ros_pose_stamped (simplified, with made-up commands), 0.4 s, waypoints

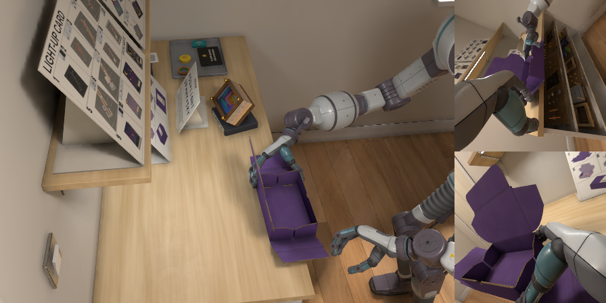R 634 -104 839, -3 87 -49, 100 5 1, 119, tips 18 -25 145, 31 140 145, 7 140 150. L 506 246 874, 61 10 -78, -42 88 -21, 44, tips 21 -26 153, 30 -90 155, 5 -90 155. Base. Camera 945 945 2063, -9 -70 -71, -99 12 1
right_pose: {position: {x: 0.6340, y: -0.1045, z: 0.8385}, orientation: {x: -0.593, y: -0.627, z: -0.353, w: 0.361}}
right_gripper: {position: 0.1190}
right_thumb: {thumb_x: 0.0178, thumb_y: -0.0248, thumb_z: 0.1451}
right_index: {index_x: 0.0310, index_y: 0.1399, index_z: 0.1446}
right_middle: {middle_x: 0.0071, middle_y: 0.1396, middle_z: 0.1499}
left_pose: {position: {x: 0.5058, y: 0.2457, z: 0.8740}, orientation: {x: -0.243, y: 0.913, z: -0.031, w: 0.327}}
left_gripper: {position: 0.0435}
left_thumb: {thumb_x: 0.0213, thumb_y: -0.0261, thumb_z: 0.1529}
left_index: {index_x: 0.0295, index_y: -0.0896, index_z: 0.1547}
left_middle: {middle_x: 0.0055, middle_y: -0.0904, middle_z: 0.1548}
base: {forward: 0.0000, left: 0.0000, turn_left: 0.000}

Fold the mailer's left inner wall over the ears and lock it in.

right_pose: {position: {x: 0.6339, y: -0.1042, z: 0.8382}, orientation: {x: -0.593, y: -0.629, z: -0.351, w: 0.360}}
right_thumb: {thumb_x: 0.0178, thumb_y: -0.0049, thumb_z: 0.1501}
right_index: {index_x: 0.0320, index_y: 0.1265, index_z: 0.1492}
right_middle: {middle_x: 0.0041, middle_y: 0.1266, middle_z: 0.1520}
left_pose: {position: {x: 0.5211, y: 0.3238, z: 0.8302}, orientation: {x: -0.234, y: 0.889, z: 0.004, w: 0.393}}
left_gripper: {position: 0.0438}
left_thumb: {thumb_x: 0.0215, thumb_y: -0.0261, thumb_z: 0.1529}
left_index: {index_x: 0.0295, index_y: -0.0898, index_z: 0.1547}
left_middle: {middle_x: 0.0055, middle_y: -0.0909, middle_z: 0.1548}
base: {forward: 0.0001, left: -0.0001, turn_left: 0.000}
